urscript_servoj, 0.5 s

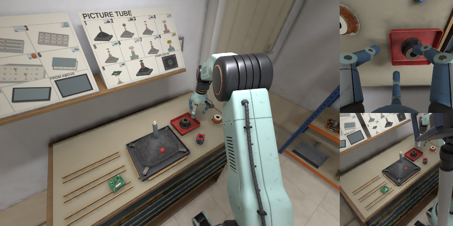R joints 32 32 80 9 57 -96, 486 -298 115, 6 0 -100, 51 86 3, 74, tips 0 -45 146, 39 22 146, -39 23 146. Torso joints 207. Base. Camera 47 165 662, 63 -40 -67, -54 -84 0
servoj([0.5574, 0.5540, 1.4010, 0.1545, 0.9878, -1.6690])
rq_move(122)
set_thumb([0.000, -0.045, 0.146])
set_index([0.039, 0.022, 0.146])
set_middle([-0.039, 0.023, 0.146])
set_torso([0.207])
set_base([0.000, 0.000, 0.0000])

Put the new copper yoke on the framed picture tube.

servoj([0.7951, 0.5807, 1.4331, 0.3377, 0.8891, -2.0183])
set_base([0.000, 0.000, 0.0001])
